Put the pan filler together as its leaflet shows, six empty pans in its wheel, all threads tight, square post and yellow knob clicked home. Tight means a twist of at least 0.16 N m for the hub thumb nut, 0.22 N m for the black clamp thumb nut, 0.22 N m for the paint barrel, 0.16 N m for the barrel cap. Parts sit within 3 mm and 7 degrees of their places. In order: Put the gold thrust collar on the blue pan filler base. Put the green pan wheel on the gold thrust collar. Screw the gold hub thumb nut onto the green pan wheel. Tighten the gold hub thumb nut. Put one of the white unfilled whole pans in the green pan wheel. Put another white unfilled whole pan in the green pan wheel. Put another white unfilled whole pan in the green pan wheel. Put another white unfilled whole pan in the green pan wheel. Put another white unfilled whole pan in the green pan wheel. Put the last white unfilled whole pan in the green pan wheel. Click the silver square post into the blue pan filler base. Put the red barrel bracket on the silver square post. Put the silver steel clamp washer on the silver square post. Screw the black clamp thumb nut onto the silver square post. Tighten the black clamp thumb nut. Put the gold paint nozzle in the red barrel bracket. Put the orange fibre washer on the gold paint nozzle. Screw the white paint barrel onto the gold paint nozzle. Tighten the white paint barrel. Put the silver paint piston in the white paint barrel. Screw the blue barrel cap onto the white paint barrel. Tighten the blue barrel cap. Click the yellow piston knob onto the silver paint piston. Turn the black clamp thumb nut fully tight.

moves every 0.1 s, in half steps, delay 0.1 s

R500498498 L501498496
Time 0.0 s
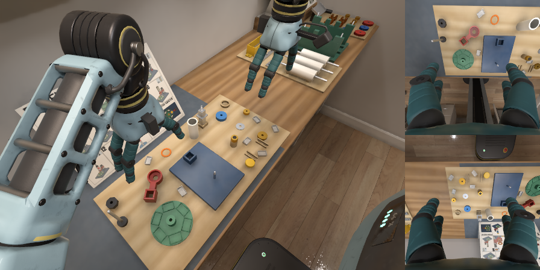C553 R539577352500600500434500425112t519434631i519566631m481566631r481434631e614507343 L472585305500600500566500575112t519566631i519434631m481434631r481566631e459555234

B502495500
B507484499
L502500502 B513469498
R506504509 B517458498
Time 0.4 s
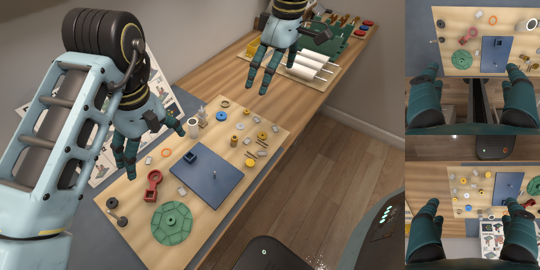C553 R540576355500600501434501425112t519434631i519566631m481566631r481434631e615507345 L472585308501600501566499575112t519566631i519434631m481434631r481566631e460555237

B519453498
B519456497
B515465497
B509479499
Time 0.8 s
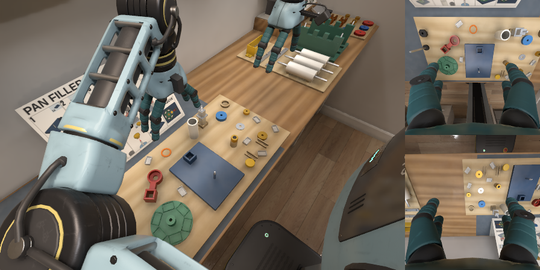C553 R549577378500600499433499426112t519434631i519566631m481566631r481434631e623507364 L481586332500600500567500574112t519566631i519434631m481434631r481566631e467555257

hold
hold
hold
hold
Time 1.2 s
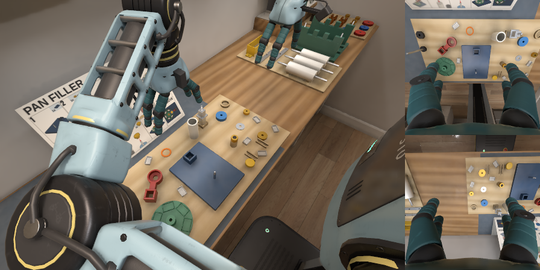C553 R549576379500600500433500425112t519434631i519566631m481566631r481434631e624507369 L481585332500600501567499574112t519566631i519434631m481434631r481566631e468555261

hold
hold
hold
hold
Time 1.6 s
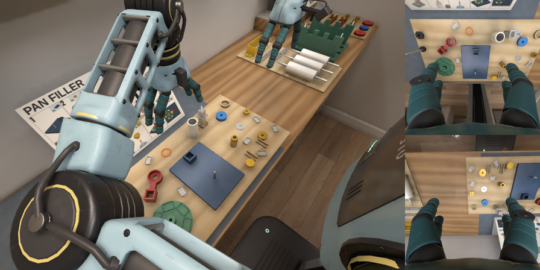C553 R550577380500600500433500426112t519434631i519566631m481566631r481434631e625507369 L482586334500600500567500574112t519566631i519434631m481434631r481566631e469555262

hold
R504498501
R512498511
R524494521502500502500e521504496
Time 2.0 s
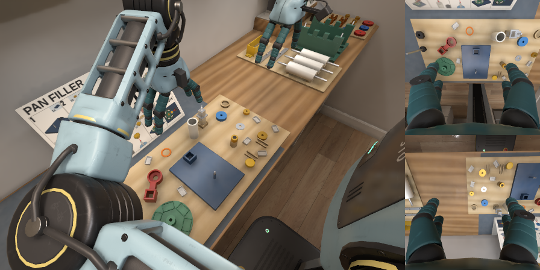C553 R550576380500600500433500426112t519434631i519566631m481566631r481434631e625507369 L481585333500600500567500574112t519566631i519434631m481434631r481566631e469555262

R536492532503498505500e536508493
R551490541503498507500e551512490
R563492548503496507500e562520488
R574498548502492509500e572532489
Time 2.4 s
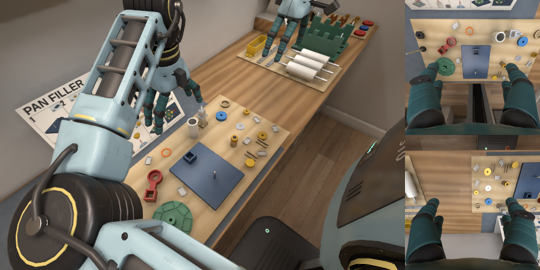C553 R557575386497600501434498425112t519434631i519566631m481566631r481434631e631509368 L481585333500600500567500574112t519566631i519434631m481434631r481566631e469555262

R578508545500488510500e576546489
R578520537496482511500e577560492
R568534525493474513500
R553546509493464515500e561584501
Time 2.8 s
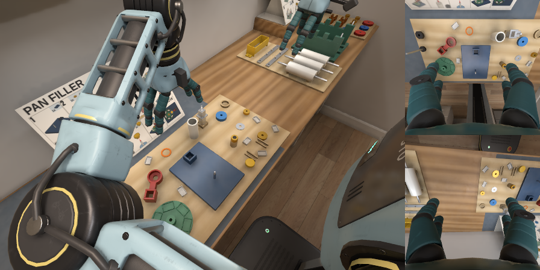C553 R570577394489599499440492420112t519434631i519566631m481566631r481434631e645517366 L481585333500600500567500574112t519566631i519434631m481434631r481566631e469555262

R530556492492454517500e547596508
R507564475492444517500e529606518
R482566459492434517500e506608530
R458562446496424518500e484602539
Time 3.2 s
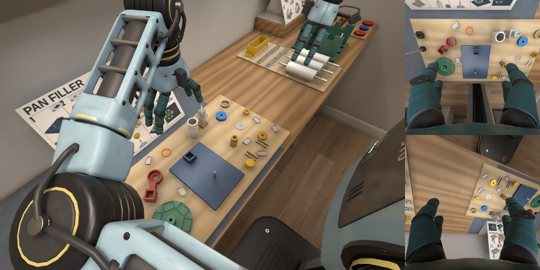C553 R574587393479597489467483407112t519434631i519566631m481566631r481434631e655533367 L482585333500600500567500574112t519566631i519434631m481434631r481566631e469555262

R438554436501414516500e463592547
R427544429507408516500e445582550
R425534427512406513500
R429526428516406510500e420562549
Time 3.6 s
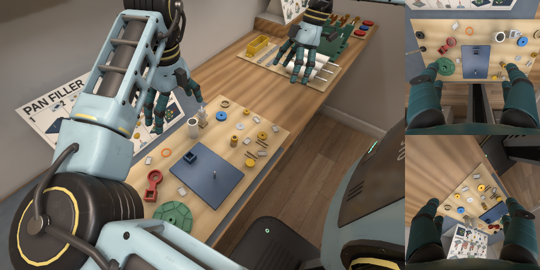C553 R564597382479595478519482403112t519434631i519566631m481566631r481434631e651549374 L481585334500600500567500574112t519566631i519434631m481434631r481566631e469555262

R436518433522408505500e419510544 Le500502502
R446510444526412501500e422480541
R458506454529418498500e427466534
R471504465528426496500e432468524 Le501500504
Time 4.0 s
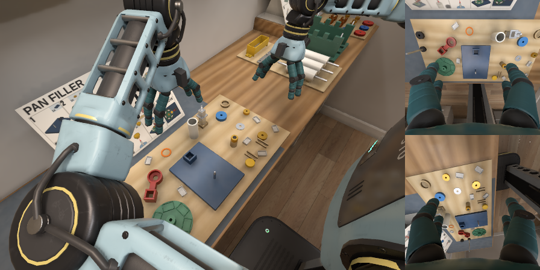C553 R553600372488598482568494427112t519434631i519566631m481566631r481434631e637555382 L481585334500600500567500574112t519566631i519434631m481434631r481566631e469555262

R479502475526438493500e441466518 Le501500504
R485500483524448493500e452464512
R492498490520460492500e460468508
R495498495516470493500e470478506
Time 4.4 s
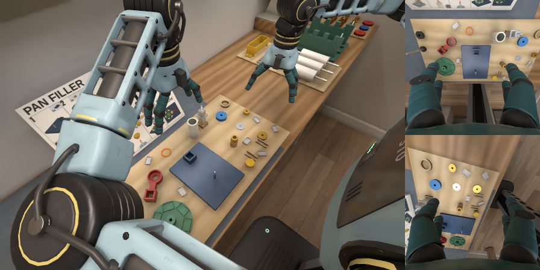C553 R549601368497600494590500457112t519434631i519566631m481566631r481434631e627549386 L481586333500600500567500574112t519566631i519434631m481434631r481566631e469556262

R499498496511482496500
hold
R500498498
R500498498500500500500
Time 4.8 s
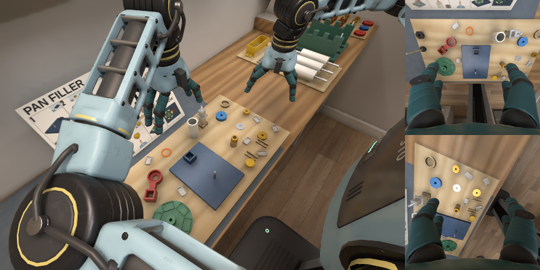C553 R549601368500600500594500467112t519434631i519566631m481566631r481434631e623546386 L481585333500600500567500574112t519566631i519434631m481434631r481566631e469555262

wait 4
R501498496
hold
hold
R506510483t500511500i500490500m500490500r500510500 L498500473t500489500i500511500m500511500r500489500e487490473
R512524474t500512500i500488500m500488500r500512500 L494502443t500488500i500512500m500512500r500488500e474474441
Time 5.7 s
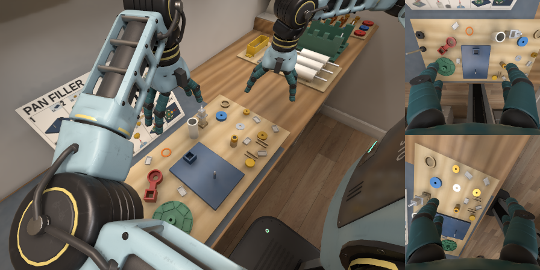C553 R549601368500600500594500467112t519434631i519566631m481566631r481434631e623546386 L481585333500600500567500574112t519566631i519434631m481434631r481566631e469555262

R512538470t500511500i500489500m500489500r500511500 L487506405t500489500i500511500m500511500r500489500e465466405
R510546473t500511499i500490499m500490499r500510499 L486512381t500489500i500511500m500511500r500489500e466470380
R508552479t500511500i500489500m500489500r500511500 L485526366t500489500i500511500m500511500r500489500
R505556485t500511500i500489500m500489500r500511500 L484540364t500489500i500511500m500511500r500489500
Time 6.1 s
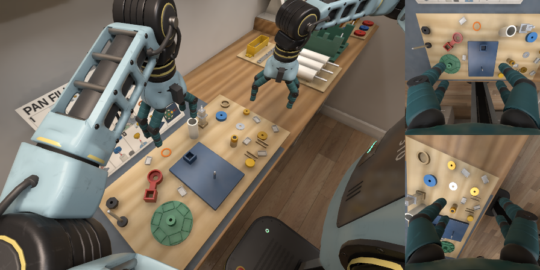C553 R550607364500600500594500467088t519449631i519553631m481553631r481447631e623548386 L480586321499600501567500574088t519551631i519447631m481447631r481553631e463551248

R504558489t500512500i500488500m500488500r500512500 L484556370t500489500i500511500m500511500r500489500
R504558493t500512500i500489500m500489500r500511500 L485570378t500489500i500511500m500511500r500489500
R503556495t500512500i500489500m500489500r500511500 L488586391t500489500i500511500m500511500r500489500
R505558495t500511500i500488500m500488500r500512500e491510502 L490602404t500489500i500511500m500511500r500489500
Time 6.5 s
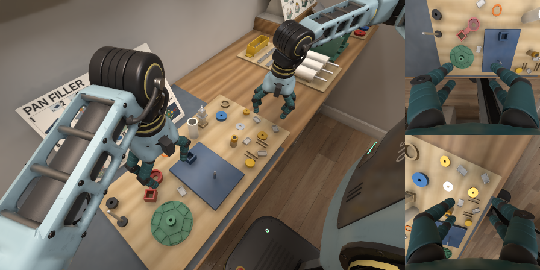C553 R551617362500600500594500467059t519464631i519539631m481539631r481461631e622551387 L476595298500600501567499574060t519537631i519461632m481461632r481540632e462554224

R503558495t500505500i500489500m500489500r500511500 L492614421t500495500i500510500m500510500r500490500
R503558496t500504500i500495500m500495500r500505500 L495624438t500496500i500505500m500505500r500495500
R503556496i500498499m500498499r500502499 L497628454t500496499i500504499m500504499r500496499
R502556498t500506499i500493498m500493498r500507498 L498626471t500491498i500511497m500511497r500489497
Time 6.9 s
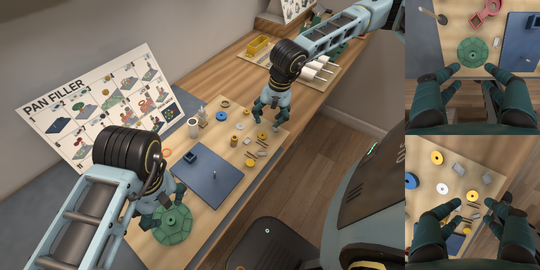C553 R551627361500600500594500467038t519473631i519528632m481528632r481472632e621554387 L474615284500600500567500575040t519528632i519472632m481472632r481528632e466559208

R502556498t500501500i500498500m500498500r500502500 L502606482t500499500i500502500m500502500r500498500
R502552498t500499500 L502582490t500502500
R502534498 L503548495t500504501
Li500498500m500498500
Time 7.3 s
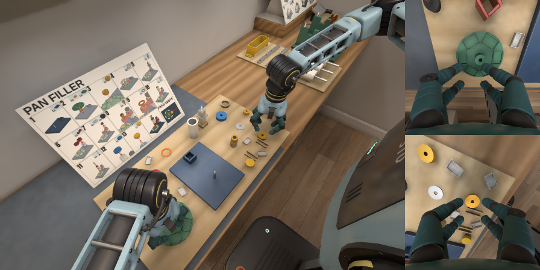C553 R551636361500600500594500467032t519477631i519524631m481524631r481476631e619557387 L474633280501600500567500574030t519523631i519477631m481477631r481523631e468564205

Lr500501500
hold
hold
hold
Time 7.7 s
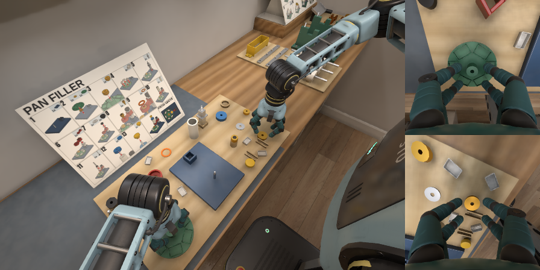C553 R551639361500600500594500467034t519475631i519525631m481525631r481475631e618558387 L474637280500600500567500574036t519526631i519474631m481474631r481526631e468565205

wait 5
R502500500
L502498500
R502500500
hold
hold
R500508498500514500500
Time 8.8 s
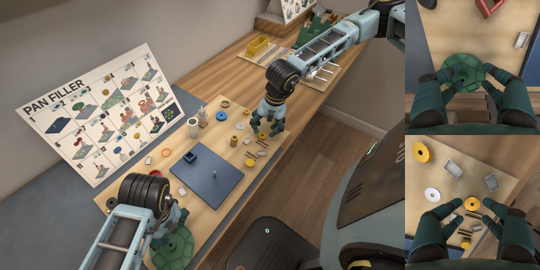C553 R551639361500600500594500467034t519475631i519525631m481525631r481475631e618558387 L474637280500600500567500574036t519526631i519474631m481474631r481526631e468565205

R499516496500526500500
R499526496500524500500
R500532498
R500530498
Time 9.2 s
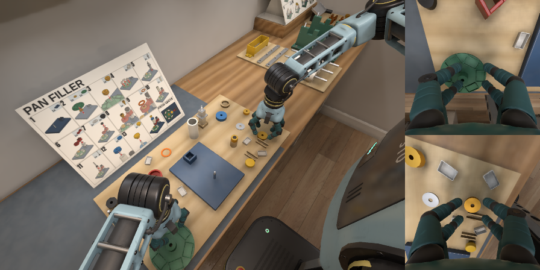C553 R551642361500600500590500456034t519475631i519525631m481525631r481475631e617559387 L474637280500600500567500574036t519526631i519474631m481474631r481526631e468565205

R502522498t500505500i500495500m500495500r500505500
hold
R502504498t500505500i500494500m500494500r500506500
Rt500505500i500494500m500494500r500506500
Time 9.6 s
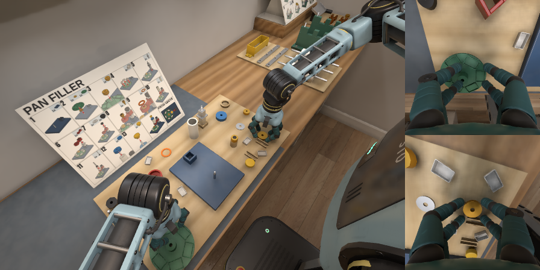C553 R551646361500600500589500455026t519479631i519522631m481522631r481478631e616561387 L474637280500600500567500574036t519526631i519474631m481474631r481526631e468565205

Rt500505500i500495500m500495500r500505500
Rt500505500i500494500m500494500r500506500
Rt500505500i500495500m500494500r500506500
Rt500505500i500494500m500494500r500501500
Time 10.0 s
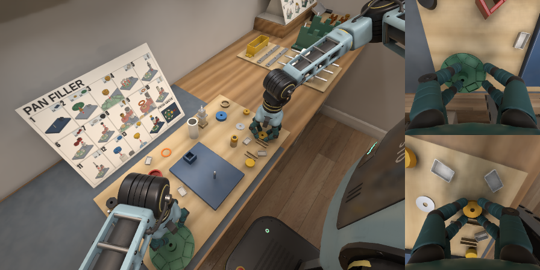C553 R551646361500600500589500455014t519485631i519515631m481515631r481484632e616561387 L474637280500600500567500574036t519526631i519474631m481474631r481526631e468565205

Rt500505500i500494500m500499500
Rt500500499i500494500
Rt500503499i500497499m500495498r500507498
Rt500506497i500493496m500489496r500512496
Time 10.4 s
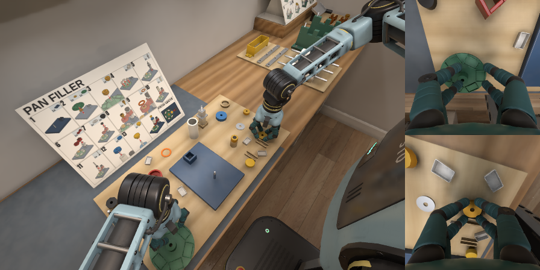C553 R551646361500600500589500455007t519487631i519511632m481514632r481484632e616561387 L474637280500600500567500574036t519526631i519474631m481474631r481526631e468565205

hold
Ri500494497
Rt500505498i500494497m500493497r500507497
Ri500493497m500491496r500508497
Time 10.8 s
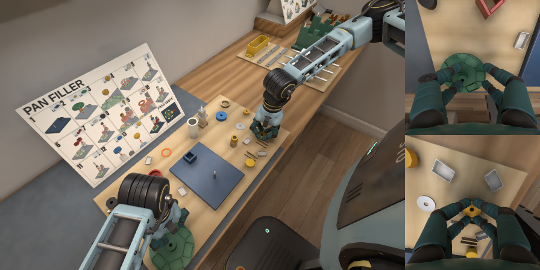C553 R551646361500600500589500455001t519490630i519508630m481509630r481489630e616561387 L474637280500600500567500574036t519526631i519474631m481474631r481526631e468565205

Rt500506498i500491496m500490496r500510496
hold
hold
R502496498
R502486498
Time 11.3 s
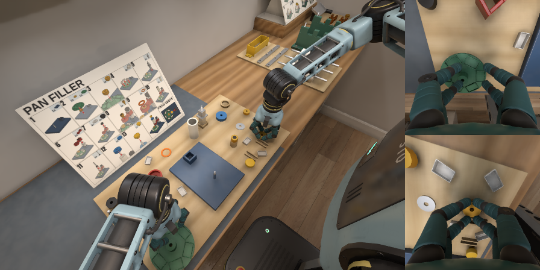C553 R551646361500600500589500455001t519491630i519508630m481508630r481489630e617561387 L474637280500600500567500574036t519526631i519474631m481474631r481526631e468565205

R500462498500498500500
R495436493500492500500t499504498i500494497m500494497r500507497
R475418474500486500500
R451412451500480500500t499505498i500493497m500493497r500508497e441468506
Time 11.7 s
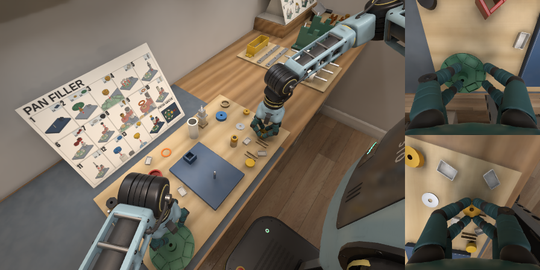C553 R551640361500600500590500456001t520491630i519508630m481508630r481489630e618559387 L474637280500600500567500574036t519526631i519474631m481474631r481526631e468565205

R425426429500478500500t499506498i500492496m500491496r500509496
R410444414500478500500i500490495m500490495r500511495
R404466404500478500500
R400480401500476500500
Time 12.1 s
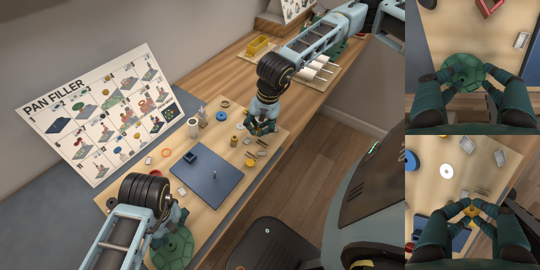C553 R539627351500600500595500468001t520491630i519508630m481508630r481489630e604555388 L474637280500600500567500574036t519526631i519474631m481474631r481526631e468565206

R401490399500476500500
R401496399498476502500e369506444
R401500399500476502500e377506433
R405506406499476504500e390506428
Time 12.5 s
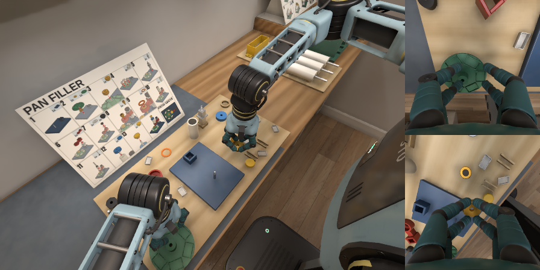C553 R521625333501600500598499482001t520491630i519508630m481508630r481489630e579556381 L474637280500600500567500574036t519526631i519474631m481474631r481526631e468565206

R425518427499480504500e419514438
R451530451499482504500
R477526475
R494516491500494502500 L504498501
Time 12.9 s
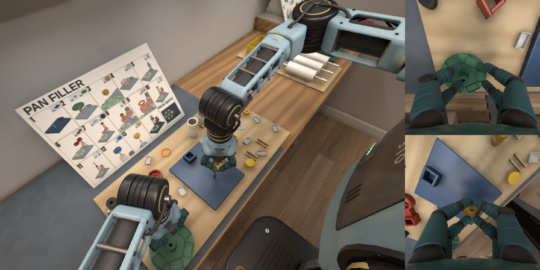C553 R507628320501600500600499495001t520491630i519508630m481508630r481489630e563558370 L474637280500600500567500574036t519526631i519474631m481474631r481526631e468565205

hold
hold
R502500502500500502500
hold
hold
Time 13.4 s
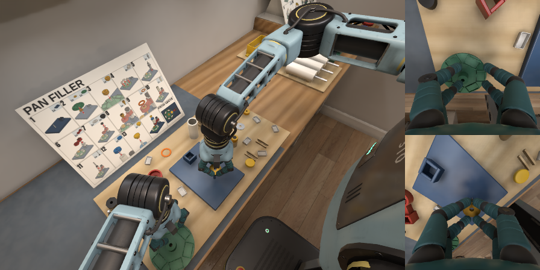C553 R506630318500600500600500497001t520491630i519508630m481508630r481489630e561559368 L474637280500600500567500574036t519526631i519474631m481474631r481526631e468565205

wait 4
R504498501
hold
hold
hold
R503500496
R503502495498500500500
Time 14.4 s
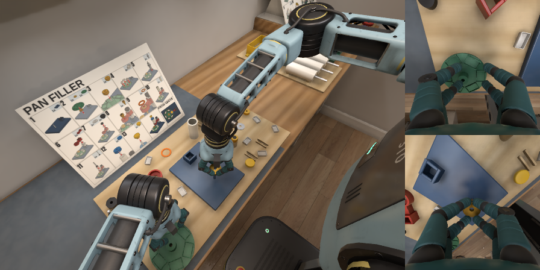C553 R506630319500600500600500497001t520491630i519508630m481508630r481489630e562559369 L474637280500600500567500574036t519526631i519474631m481474631r481526631e468565205

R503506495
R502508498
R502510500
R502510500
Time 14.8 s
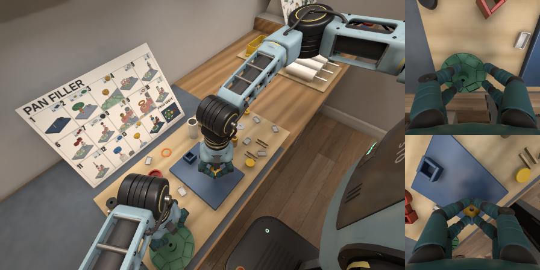C553 R506631318500600499600500497001t520491630i519508630m481508630r481489630e561560368 L474637280500600500567500574036t519526631i519474631m481474631r481526631e468565205

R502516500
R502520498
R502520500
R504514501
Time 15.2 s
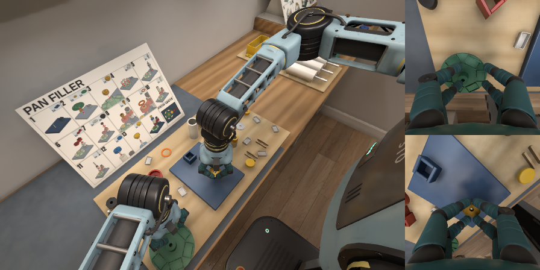C553 R506634318500600499600500497001t520491630i519508630m481508630r481489630e561561368 L474637280500600500567500574036t519526631i519474631m481474631r481526631e468565205

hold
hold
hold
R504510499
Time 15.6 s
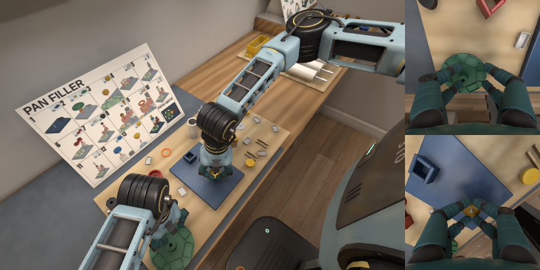C553 R506635318500600499600500497001t520491630i519508630m481508630r481489630e561562368 L474637280500600500567500574036t519526631i519474631m481474631r481526631e468565205

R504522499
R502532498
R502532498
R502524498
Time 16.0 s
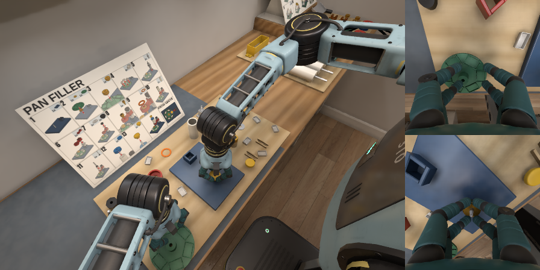C553 R506639318500600499600500497001t520491630i519508630m481508630r481489630e561563367 L474637280500600500567500574036t519526631i519474631m481474631r481526631e468565205

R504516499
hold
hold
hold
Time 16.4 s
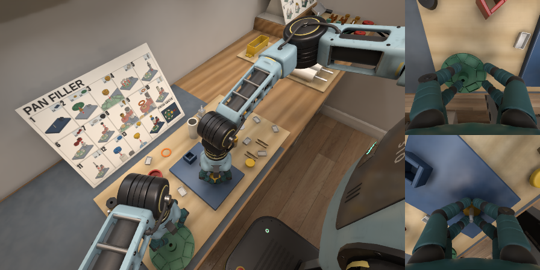C553 R506642318500600499600500497001t520491630i519508630m481508630r481489630e561565367 L474637280500600500567500574036t519526631i519474631m481474631r481526631e468565205

Rt499505497i500493496m500492496r500509496 L511498508
Rt499498499i500501499m500500499r500501499 L517500516
R504498501t499491501i500510501m500510501r500493501 L522504523
Rt499489501i500513502m500513501r500490501 L520508521
R502496500t500490501i500512502r500490501 L514506513
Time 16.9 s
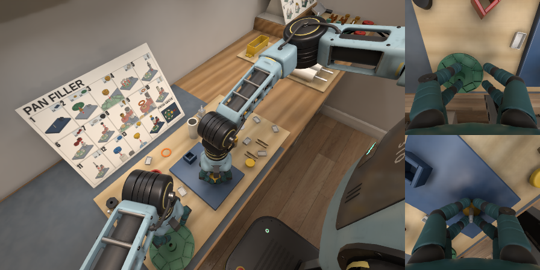C553 R506642318500600499600500497006t519488630i519510629m481509630r481488630e561565367 L476637282500600500567500574036t519526631i519474631m481474631r481526631e467566208

R502490500t500495501
R500470500t500499500i500503500
R504448503500494502500t500495500i500506500m500507500r500494500
R512436519500470502500t500495500i500506500 L504498501
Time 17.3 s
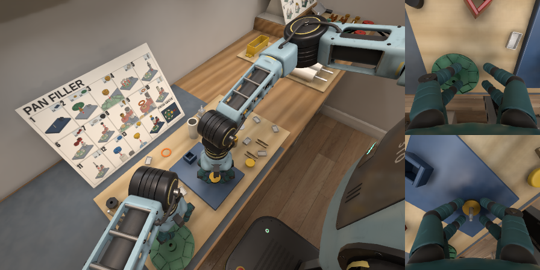C553 R506640318500600499600500497026t519479631i519521631m481521631r481479631e561564367 L477638283500600500567500574036t519526631i519474631m481474631r481526631e467567210

R522434541500444500500
R534454571500420500500
R544476591500406500500
R550494604500398500500
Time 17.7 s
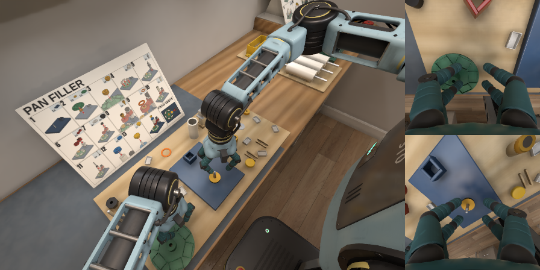C553 R509630324499600499597501525036t519474631i519526631m481527631r481474631e566558373 L478638283500600500567500574036t519526631i519474631m481474631r481526631e467567210

R553500607502396500500
R553500607502396500500
R551498607502398500500
R551498607502398498500
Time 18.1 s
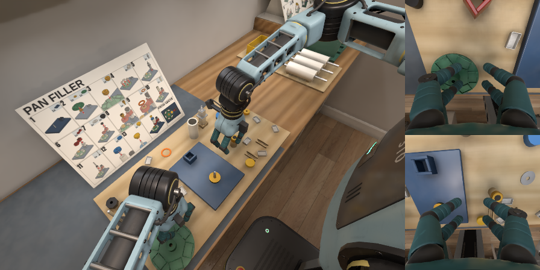C553 R517629342499600499564501576037t519474631i519527631m481527631r481474631e581556382 L478638284500600500567500574036t519526631i519474631m481474631r481526631e467567210

R551500607502396498500
R553500607502396498500e577484520
R553500607500396500500
R551500607500396500500
